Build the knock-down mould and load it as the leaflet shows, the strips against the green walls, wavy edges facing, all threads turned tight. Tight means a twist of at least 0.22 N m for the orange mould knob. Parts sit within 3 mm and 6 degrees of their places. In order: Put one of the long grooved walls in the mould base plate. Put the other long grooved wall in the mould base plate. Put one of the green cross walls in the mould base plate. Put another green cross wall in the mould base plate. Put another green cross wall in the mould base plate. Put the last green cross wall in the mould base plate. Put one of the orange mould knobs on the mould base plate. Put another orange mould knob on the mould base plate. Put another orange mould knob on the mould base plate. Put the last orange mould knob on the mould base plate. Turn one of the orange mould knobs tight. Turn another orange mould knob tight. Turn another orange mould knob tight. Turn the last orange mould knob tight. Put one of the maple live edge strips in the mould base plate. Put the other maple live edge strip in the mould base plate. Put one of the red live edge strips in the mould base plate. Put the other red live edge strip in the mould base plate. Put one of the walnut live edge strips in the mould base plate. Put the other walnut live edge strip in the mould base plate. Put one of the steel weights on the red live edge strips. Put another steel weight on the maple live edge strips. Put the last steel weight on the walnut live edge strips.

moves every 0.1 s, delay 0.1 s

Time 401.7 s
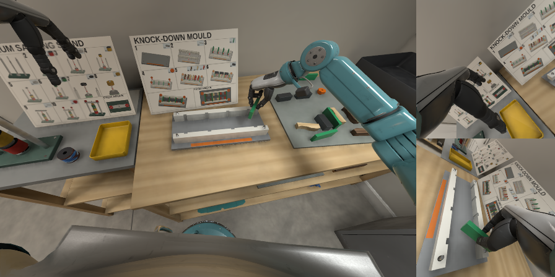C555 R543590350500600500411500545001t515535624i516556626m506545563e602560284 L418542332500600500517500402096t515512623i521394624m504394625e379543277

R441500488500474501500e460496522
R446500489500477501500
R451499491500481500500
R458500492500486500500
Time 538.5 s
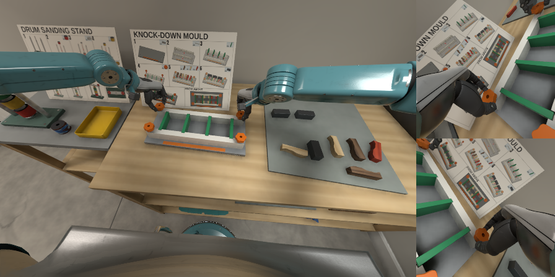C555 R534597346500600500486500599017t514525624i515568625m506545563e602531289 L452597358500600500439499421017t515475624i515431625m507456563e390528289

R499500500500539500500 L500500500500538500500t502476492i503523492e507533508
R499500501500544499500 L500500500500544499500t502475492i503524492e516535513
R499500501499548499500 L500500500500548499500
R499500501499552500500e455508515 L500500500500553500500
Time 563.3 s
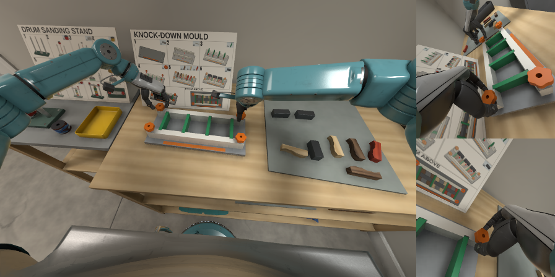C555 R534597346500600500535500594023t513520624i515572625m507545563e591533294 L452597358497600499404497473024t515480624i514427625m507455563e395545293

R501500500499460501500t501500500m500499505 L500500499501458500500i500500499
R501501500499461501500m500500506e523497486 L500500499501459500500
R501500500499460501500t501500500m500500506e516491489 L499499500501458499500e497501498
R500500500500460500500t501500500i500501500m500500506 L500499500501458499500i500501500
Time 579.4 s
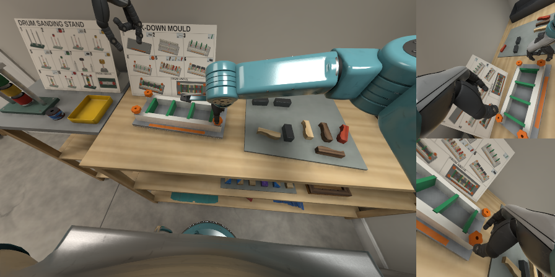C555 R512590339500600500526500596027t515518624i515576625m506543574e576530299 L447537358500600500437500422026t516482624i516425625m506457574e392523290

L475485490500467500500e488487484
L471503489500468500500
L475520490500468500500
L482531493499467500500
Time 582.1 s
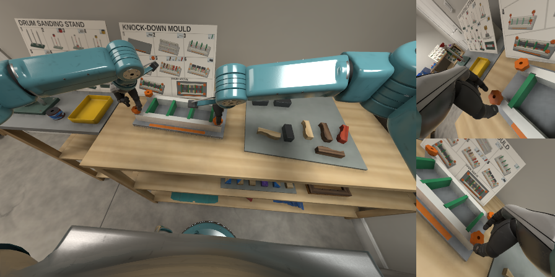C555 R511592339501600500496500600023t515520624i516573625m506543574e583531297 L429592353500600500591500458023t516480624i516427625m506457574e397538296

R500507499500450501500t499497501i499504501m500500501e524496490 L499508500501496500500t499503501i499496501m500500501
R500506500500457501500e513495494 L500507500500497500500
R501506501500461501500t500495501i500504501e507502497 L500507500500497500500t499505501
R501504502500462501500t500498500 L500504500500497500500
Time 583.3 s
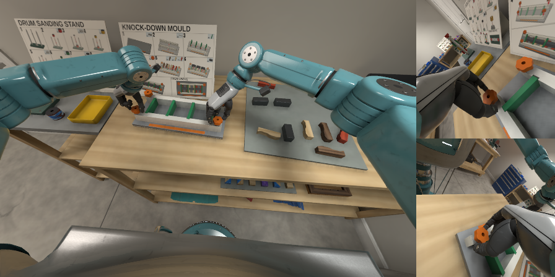C555 R511596339500600500411500455024t515520624i515574626m506543574e575545299 L429596353500600500596500473024t515480624i515426626m506457574e400540298

R500500500501461498500 L500500500500497500500e503497502
R500499500501477498500 L500500500
hold
hold
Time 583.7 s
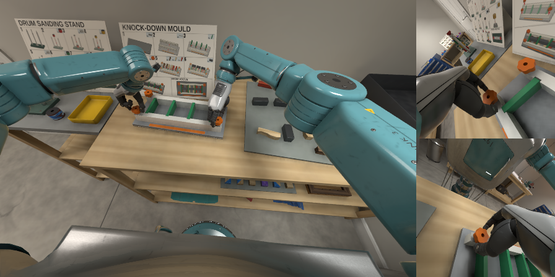C555 R511596338499600499446499416024t515520624i515574626m506543574e553543300 L429596354500600500597500477024t515480624i515426626m506457574e402538299

hold
Rt500503500i500495499 Lt500496500i500505500
Rt500505500i500493499 L500500500500501499500t500494500i500506500
L500500500500502499500i500506500
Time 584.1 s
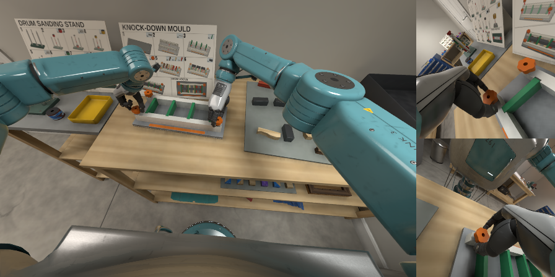C555 R511596338500600500447500415023t515520624i515573626m506543574e552543300 L429596354500600500597500477023t515480624i515427626m506457574e401538299

R500501500500503500500t500504500i499500500 L500500500500505500500t500499500
R500501501500518500500t501507499i501493499m500500499 L500500500500518500500t501486497i502516496m500500498
R500500501500534500500t502522494i503477493m500500497 L500500500500533500500t502474492i504527491m500500497
R501500500500545500500t504534486i506464485e567504496 L500500500500544500500t502473491i504527490m500500497e469494476
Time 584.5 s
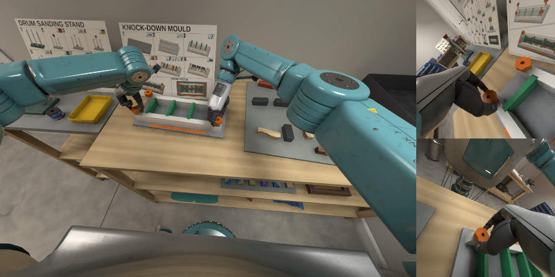C555 R511596339501600500439501421018t515524624i515571626m506543574e557543300 L429596354500600500594500465018t516476625i515431626m506457574e399538297

R501500500501552501500t504534486m500500497 L500500500500551500500t501475492i503525491m500500497
R501499499500554501500t505533487i506466486m500500497 L500500500500553500500t501478494i503523493m500500497
R501499499500551501500t504530489i505469488m500500497e547487487 L500499500500551500500t500481495i503521494m500500497e471497467
R500499499500548501500t504527491i505471490m500500497e533475489 L500500500500547499500t500483496i503518495m500500497
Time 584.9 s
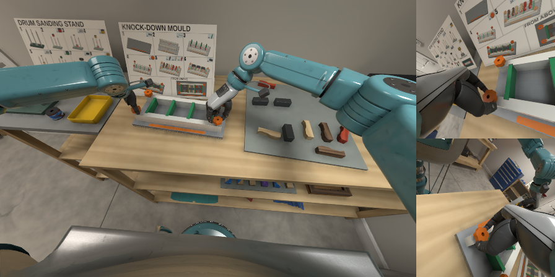C555 R511596339502600501402502480015t514526624i515569625m506543570e583544297 L429596354500600500548500413016t516475624i514432626m506457570e385536285

R500499498500542502500t505523493i501475492m500500497 L500500499500542499500t500486497i503516496m500500497
R500499497500537502500t509522494i497477492m500500497 L500500499500537499500t499489498i502513497m500500497
R500499499500535501500t509518495i501482494m500500497e503472498 L501500499500535499500t499492498i502511497m500500497
R500500498500535500500t507514497i500486496m500500497 L500500499500535499500t499493499i501510498e496497494
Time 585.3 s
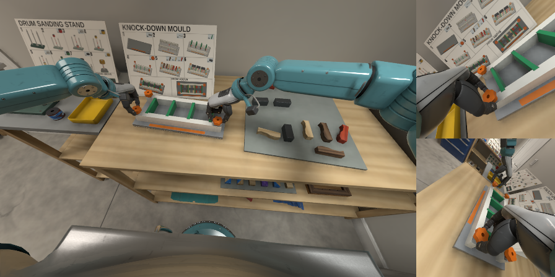C555 R511597339501600500409501542015t512525624i516568625m506544566e593534293 L429596354499600500488500401017t515475625i515431626m507456566e378535276

R499500498500535500500t506512497i500488497m500501498 L500500499500535499500t500494499i501509498m500499498
R499500498500536500500t505514496i501486496m500501498 L500500500500536500500t501492498i502512497m500499499
R498499499501538500500t505517496i503483496m500501499e485499506 L500500500500538500500t501491498
R498499499501539500500t504519495i503480494 L500500500500539500500i502512497e509513513
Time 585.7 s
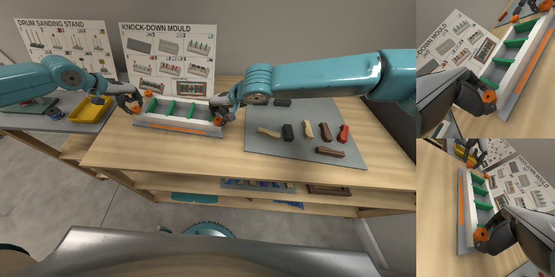C555 R512596339501600500442501581017t515525624i515569625m506544563e591528294 L429596354500600500440500420018t514476625i514431626m507456563e377535275

R498499499501541500500t504523493i503477492 L500500499500541500500t501487497i502515496
R498500500500547500500i503477493e464503511 L500500499500547500500t501483496i503518495
R498500500500553500500i504478493 L500500499500553500500i503519495
R498499500501556500500e450507510 L500500499500557500500
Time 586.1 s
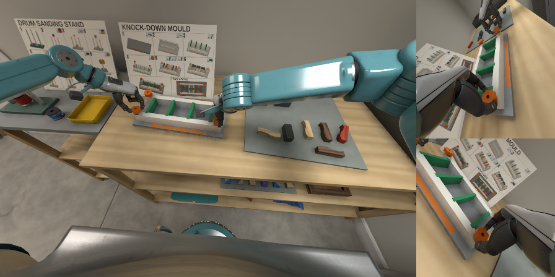C555 R512597338500600499499501600017t515525624i515568625m506545563e581529298 L429596354500600500405500469017t515475624i515431625m507456563e383540283

R498499500501554499500t505522494i503480494 L501500499500555500500t501484496i502518495
R498499501501536499500 L501499499500536500500
R498499501501515499500 L500499499500515501500t502486496i503515496m500499499
Rt506520495i503482495 Lt501486497i502513497
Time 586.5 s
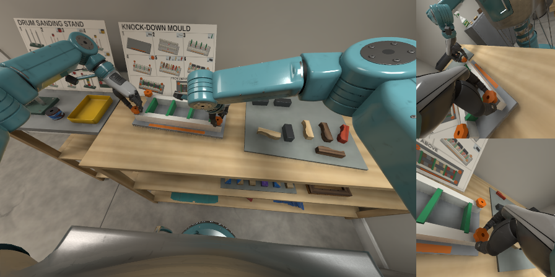C555 R512596338500600500564500577017t513524624i515568625m506545563e564532300 L430596353501600500407501538018t514476625i515432625m507456563e400542297

Rt507519495i503483495
Rt505515497i502486497 Lt502488498i502510498
R498499502500498500500t502506499i501495499 L499500500499497501500t501495499i501504499
R498499502500494501500t499500500i500501500 L499500501499492502500t500501500i500499500
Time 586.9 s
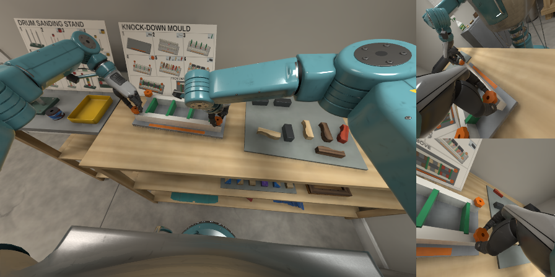C555 R511596338501600500566499575017t514524624i515568625m506545563e563532301 L430596353501600500409501541019t514477625i515433626m507455562e401542298

R498499502500479501500t500499500e517491498 L498500501500477502500t500501500i500499500
R498499502500461500500t500498500i500501500 L498500500501460501500t500502500i500498500
R500499501500450499500t501498500i500502500 L498500500501449501500t500502500i500498500e456494462
R501500500500446500500t500497500i500503500 L498500500501445500500t500504500i500497500
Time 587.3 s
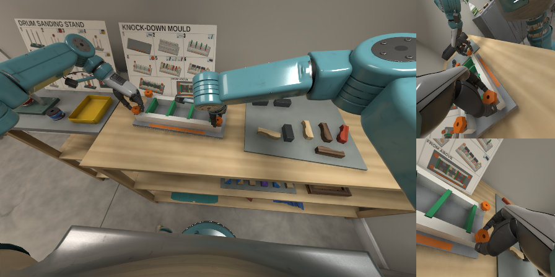C555 R511596339500600500541500591021t513522624i514570625m506545563e570530300 L430596354499600500401499510022t514479625i515429626m507455562e392542292

R501500500500449500500e543496489 L499500500501448500500t500502500i500498499
R501500500500454500500 L499499500501453499500
R500500500500457500500t501499500m500499504 L500499500501457499500m500500501
R500500501500460501500t501500500m500499506e518491492 L500500500501461500500t501500500i500499500m500501505
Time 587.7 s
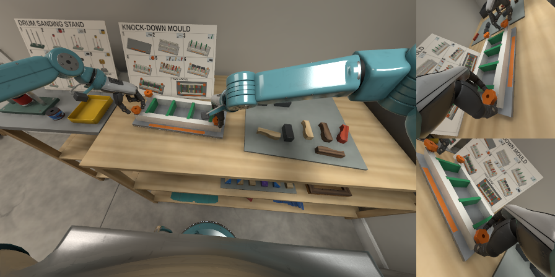C555 R511596339501600500469500595025t513519624i514573625m506545563e587528296 L429596354498600499420498440026t514482625i515427625m507455562e379538278

R501500501500463501500i501500500m500500506 L501500500501464500500
R500499501500465500500t501501500m500500506 L500499500501465499500t501499500m500501506
R500500501500466500500m500500505 L500500500501465500500m500501505
R500500502500466500500m500500504 L500500500501465500500m500501505
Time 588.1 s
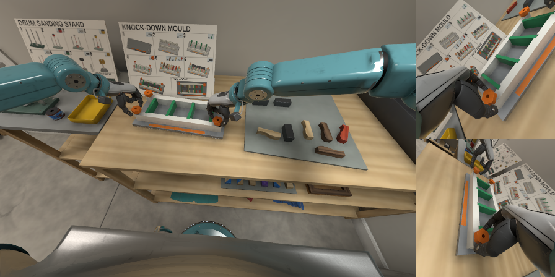C555 R511596339501600500423501564024t514519624i515573625m506544570e592526294 L429596354499600499462499407026t514481625i515426625m507456568e377537275

R500500502500466500500e500536502 L500499501501465500500m500500504
R500500501500461500500m500500501e492543504 L500499501501461500500
R501501500500455500500 L500500500500455500500m500500502
R500501499500450500500 L500501500500450500500e526501531
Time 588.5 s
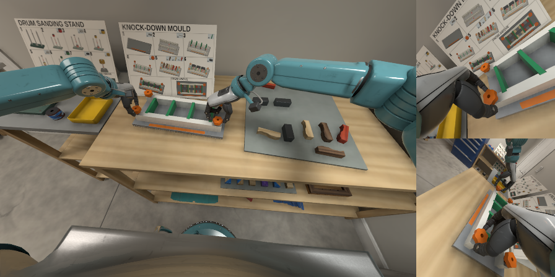C555 R511596339501600500402501518024t515520625i515573625m506544574e591538295 L429596354499600500514500401025t514481625i515426625m507456573e380537279

R499500499500446500500 L500500500500446501500
R499500500500447500500 L500500500500448501500
R499501500501453499500 L501501499500454501500
R500501500501458499500 L501501499500458500500e530502523
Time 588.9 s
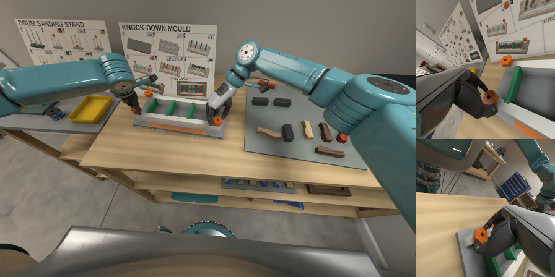C555 R511596339499600499416499446024t515520624i515573625m506544574e571544299 L429596354500600500578500437025t514481625i515426625m507457574e392539292

R500499500501469499500 L501500499500469500500
R500499500501484498500 L500500500500485501500
hold
hold
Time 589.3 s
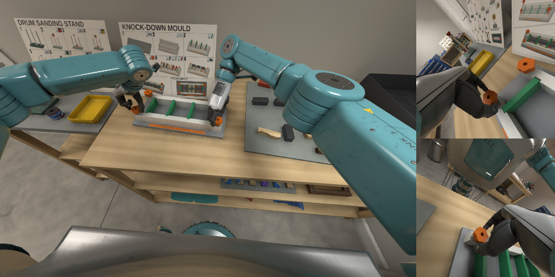C555 R510596338499600499447499415024t515520624i515573625m506544574e552543300 L429596353499600500597501476025t514481625i515426625m507457574e401540298

hold
hold
R500500500500501500500t500503500i500497500 L501500500500501499500t501497500i500502500
R501500499t500505500i500495500 Lt501494500i500504500
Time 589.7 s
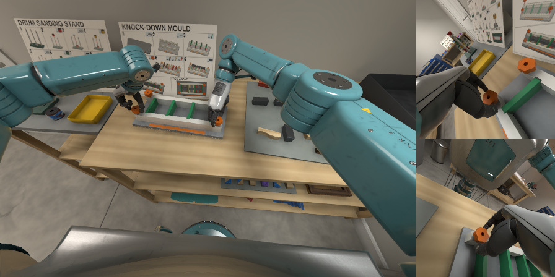C555 R510596338500600500448500415023t515520624i515573625m506544574e551542300 L429596353499600500597501476025t515481625i515426625m507457574e401540298

R501500499500502500500t500505500i500495500 L500500500500501499500
R501500500500504500500t500502500i500499500 L500500500500504499500t500495500i500504500
R500501501500518499500t502514496i502485496m500500499e531500500 L500500500500519500500t500499499i500501500e488493491
R500501501500534500500t503528491i504472490m500500497 L499500500500534500500t501485496i502515497m500500498
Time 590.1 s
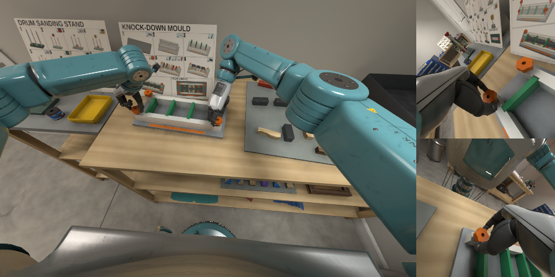C555 R511596338500600500442500418019t515523625i515571626m506544574e554543300 L429596353501600500596499470019t515477625i515429625m507457574e400540298

R501500500500545501500t504533487i505466486 L500500500500544500500t502470489i504528490m500500497
R501499499500552501500m500500497e567501490 L500500500500551500500t504461484i506536484m500500497
R501499499500554501500t506532488m500500497 L499499500500553500500t503463485m500500497
R500499499500551501500t506530489i505469488m500500497e546484487 L499499500500551499500i506535485m500500497
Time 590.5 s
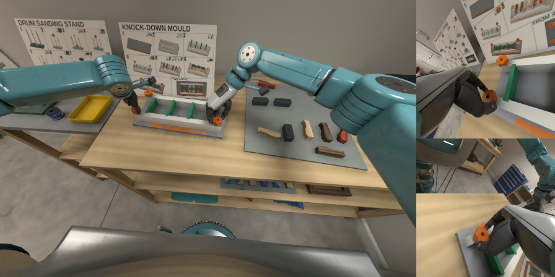C555 R511596339502600501404502472015t513526624i515569625m506544570e578544298 L429596354500600499557500418015t516474624i515431625m507457571e389537289

R500499499500547501500t506528490i505472490m500500497 L500499500500548499500t502466487i506532487m500500497
R500499499500542501500t505525492i504475492m500500497e520472492 L500499500501542499500t502469489i505529489m500500497e483496477
R499499498500537502500t504521494i502479494m500500497 L500500500500537499500t501473491i504526491m500500497
R499499498500535501500t506518495i500481494m500500497e501470498 L501500500500535499500t501478493i500521493m500500497
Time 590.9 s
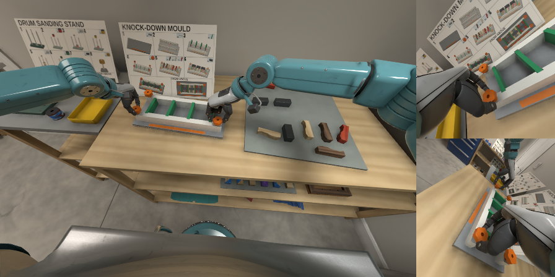C555 R511597339502600500407501537015t513526624i516569625m507544566e592536294 L429596354499600499495499400015t513474624i524432625m507457567e379537277

R499499499500535501500t506516496i502484496m500500497 L502500500500535499500t508476492i495525491m500500497e496496494
R499500499500535501500t505514497i502486497m500501498 L500500500500535499500t509476492i500523492
R498500498500535501500 L499500500500535500500t507478493i502521493m500499498
R498499499500537500500i502485496e485499506 L500500500500537500500t504479494i501520494
